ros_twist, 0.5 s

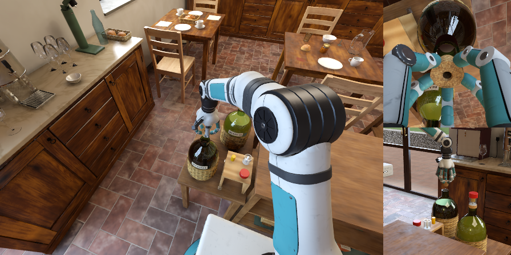R 527 342 385, 0 0 -100, 93 36 0, 37, tips 0 -27 145, 26 -8 145, 16 21 145, -15 22 145, -25 -8 145. Camera 14 217 1040, 60 23 -77, 37 -93 0

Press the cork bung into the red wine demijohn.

twist: {linear: {x: -0.003, y: 0.001, z: -0.064}, angular: {x: 0.00, y: 0.00, z: 0.00}}
gripper: {position: 0.022}
thumb: {thumb_x: 0.000, thumb_y: 0.000, thumb_z: 0.000}
index: {index_x: 0.000, index_y: 0.000, index_z: 0.000}
middle: {middle_x: 0.000, middle_y: 0.000, middle_z: 0.000}
ring: {ring_x: 0.000, ring_y: 0.000, ring_z: 0.000}
little: {little_x: 0.000, little_y: 0.000, little_z: 0.000}
